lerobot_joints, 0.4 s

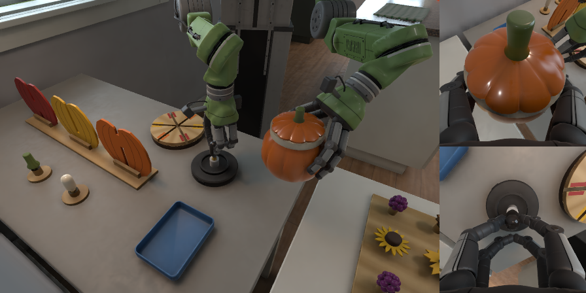R joints -19 -21 47 72 138 122 -51, 416 -83 88, 0 0 -100, -88 -47 0, 19, tips 18 -18 146, 18 17 146, -18 6 142, -18 -5 142. L joints 8 -17 41 79 75 -106 55, 510 89 172, 29 -63 -72, -90 -43 0, 122, tips 19 70 147, 18 -68 147, -18 -66 147, -18 68 147. Torso joints 797. Base. Camera 923 -36 528, -75 -7 -66, -9 100 0
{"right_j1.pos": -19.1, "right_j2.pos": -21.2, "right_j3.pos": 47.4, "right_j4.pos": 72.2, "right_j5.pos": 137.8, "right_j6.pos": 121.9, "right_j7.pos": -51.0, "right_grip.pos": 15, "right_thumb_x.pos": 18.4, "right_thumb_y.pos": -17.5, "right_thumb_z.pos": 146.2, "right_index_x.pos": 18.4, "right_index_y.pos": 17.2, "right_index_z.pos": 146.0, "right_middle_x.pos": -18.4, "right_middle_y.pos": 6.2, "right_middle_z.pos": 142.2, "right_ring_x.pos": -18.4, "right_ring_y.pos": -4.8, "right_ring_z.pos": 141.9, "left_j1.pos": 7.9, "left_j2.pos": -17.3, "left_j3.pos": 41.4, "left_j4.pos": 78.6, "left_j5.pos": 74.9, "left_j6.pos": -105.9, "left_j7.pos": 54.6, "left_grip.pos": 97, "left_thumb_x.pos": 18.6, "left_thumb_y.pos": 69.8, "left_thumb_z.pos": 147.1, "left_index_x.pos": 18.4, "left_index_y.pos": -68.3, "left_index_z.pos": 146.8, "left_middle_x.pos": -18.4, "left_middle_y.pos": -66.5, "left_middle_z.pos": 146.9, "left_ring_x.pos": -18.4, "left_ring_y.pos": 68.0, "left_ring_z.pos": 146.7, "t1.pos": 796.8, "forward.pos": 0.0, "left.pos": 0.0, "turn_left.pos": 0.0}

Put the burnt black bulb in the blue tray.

{"right_j1.pos": -17.3, "right_j2.pos": -27.0, "right_j3.pos": 54.2, "right_j4.pos": 69.7, "right_j5.pos": 139.7, "right_j6.pos": 119.5, "right_j7.pos": -104.0, "right_grip.pos": 3, "right_thumb_x.pos": 18.1, "right_thumb_y.pos": 0.4, "right_thumb_z.pos": 138.8, "right_index_x.pos": 18.4, "right_index_y.pos": -7.4, "right_index_z.pos": 135.0, "right_middle_x.pos": -18.4, "right_middle_y.pos": -7.6, "right_middle_z.pos": 135.9, "right_ring_x.pos": -18.4, "right_ring_y.pos": 8.8, "right_ring_z.pos": 135.6, "left_j1.pos": 8.0, "left_j2.pos": -17.5, "left_j3.pos": 41.5, "left_j4.pos": 78.8, "left_j5.pos": 75.2, "left_j6.pos": -106.1, "left_j7.pos": 54.7, "left_grip.pos": 85, "left_thumb_x.pos": 16.4, "left_thumb_y.pos": 50.5, "left_thumb_z.pos": 151.2, "left_index_x.pos": 21.4, "left_index_y.pos": -20.4, "left_index_z.pos": 148.8, "left_middle_x.pos": -15.4, "left_middle_y.pos": -29.5, "left_middle_z.pos": 148.9, "left_ring_x.pos": -15.4, "left_ring_y.pos": 19.0, "left_ring_z.pos": 147.7, "t1.pos": 797.0, "forward.pos": 0.0, "left.pos": 0.1, "turn_left.pos": 0.0}
